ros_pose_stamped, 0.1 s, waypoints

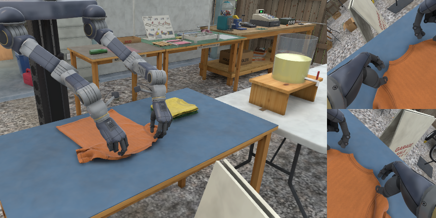R 688 -81 52, -20 13 -97, 97 19 -17, 26, tips 15 26 124, 24 67 125, 6 67 125, -10 40 66, -21 39 60. L 687 113 51, -20 -14 -97, -97 19 17, 26, tips 15 -26 124, 24 -67 125, 7 -68 125, -10 -40 66, -21 -39 59. Base. Camera 1480 -600 639, -66 63 -41, 68 73 3
right_pose: {position: {x: 0.6880, y: -0.0806, z: 0.0516}, orientation: {x: -0.637, y: -0.762, z: 0.012, w: 0.119}}
right_gripper: {position: 0.0263}
right_thumb: {thumb_x: 0.0149, thumb_y: 0.0261, thumb_z: 0.1243}
right_index: {index_x: 0.0238, index_y: 0.0674, index_z: 0.1252}
right_middle: {middle_x: 0.0061, middle_y: 0.0674, middle_z: 0.1252}
right_ring: {ring_x: -0.0098, ring_y: 0.0404, ring_z: 0.0660}
right_little: {little_x: -0.0212, little_y: 0.0391, little_z: 0.0596}
left_pose: {position: {x: 0.6874, y: 0.1132, z: 0.0512}, orientation: {x: 0.638, y: -0.760, z: -0.012, w: 0.123}}
left_gripper: {position: 0.0264}
left_thumb: {thumb_x: 0.0150, thumb_y: -0.0262, thumb_z: 0.1243}
left_index: {index_x: 0.0239, index_y: -0.0674, index_z: 0.1253}
left_middle: {middle_x: 0.0066, middle_y: -0.0679, middle_z: 0.1252}
left_ring: {ring_x: -0.0097, ring_y: -0.0400, ring_z: 0.0659}
left_little: {little_x: -0.0214, little_y: -0.0391, little_z: 0.0594}
base: {forward: 0.0000, left: 0.0000, turn_left: 0.000}

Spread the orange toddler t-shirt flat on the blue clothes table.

right_pose: {position: {x: 0.6810, y: -0.0870, z: 0.0710}, orientation: {x: -0.596, y: -0.797, z: 0.002, w: 0.100}}
right_gripper: {position: 0.0291}
right_thumb: {thumb_x: 0.0149, thumb_y: 0.0241, thumb_z: 0.1243}
right_index: {index_x: 0.0238, index_y: 0.0694, index_z: 0.1252}
right_middle: {middle_x: 0.0061, middle_y: 0.0694, middle_z: 0.1251}
right_little: {little_x: -0.0215, little_y: 0.0398, little_z: 0.0592}
left_pose: {position: {x: 0.6867, y: 0.1256, z: 0.0700}, orientation: {x: 0.597, y: -0.795, z: -0.004, w: 0.103}}
left_gripper: {position: 0.0292}
left_thumb: {thumb_x: 0.0150, thumb_y: -0.0243, thumb_z: 0.1243}
left_index: {index_x: 0.0239, index_y: -0.0694, index_z: 0.1253}
left_middle: {middle_x: 0.0071, middle_y: -0.0682, middle_z: 0.1251}
left_ring: {ring_x: -0.0097, ring_y: -0.0399, ring_z: 0.0659}
left_little: {little_x: -0.0216, little_y: -0.0395, little_z: 0.0592}
base: {forward: -0.0003, left: 0.0000, turn_left: 0.000}
